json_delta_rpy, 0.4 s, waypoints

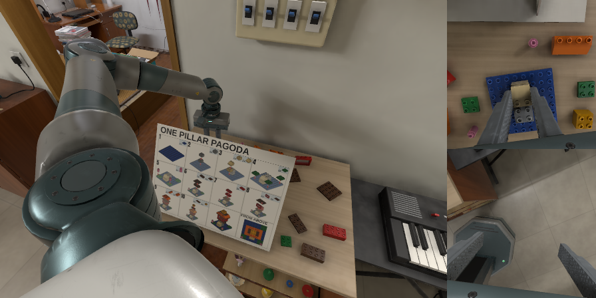R 431 -295 1104, 0 0 -100, 0 -100 0, 128. L 458 600 850, 0 0 -100, -65 76 -1, 30. Base. Head 52 45. Camera 101 62 1477, 43 56 -71, 79 -61 0

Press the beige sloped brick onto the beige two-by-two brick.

{"right": {"position": {"x": 1.0, "y": 2.1, "z": 0.3}, "rotation": {"roll": -0.1, "pitch": 0.0, "yaw": 0.0}}, "left": {"position": {"x": 1.6, "y": -1.2, "z": 0.0}, "rotation": {"roll": 0.4, "pitch": 0.0, "yaw": -0.1}, "grip": 0.16}, "base": {"forward": 0.4, "left": -0.5, "turn_left": 0.0}, "head": {"pan": -0.1, "tilt": 0.0}}
